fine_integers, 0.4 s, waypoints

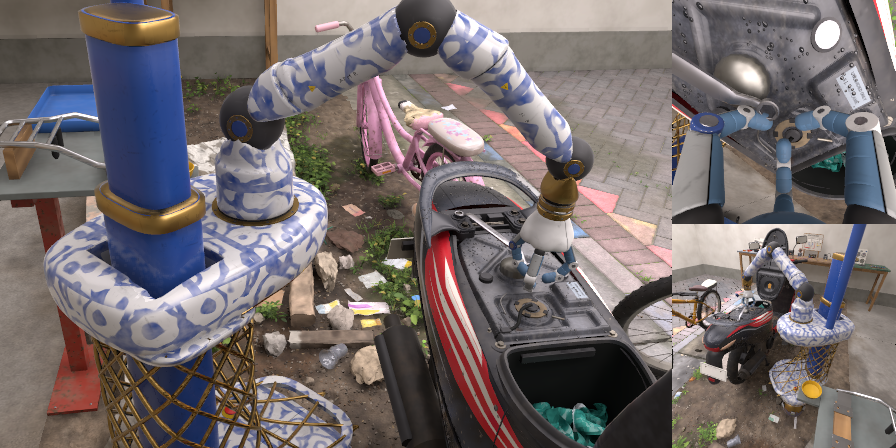R 323 -444 31, 2 8 -100, -32 -95 -8, 28, tips 0 -22 133, 19 11 132, -19 11 132. Base. Camera -696 -799 705, 68 55 -49, 64 -77 3
32344,-44378,3143,-30226,4919,-127,2842,0,-2227,13293,1930,1085,13236,-1942,1082,13212,0,0,0

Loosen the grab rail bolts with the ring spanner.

36559,-45882,3141,-30426,3904,-140,2593,0,-1822,13185,1938,1142,13257,-1946,1110,13231,-6,3,0
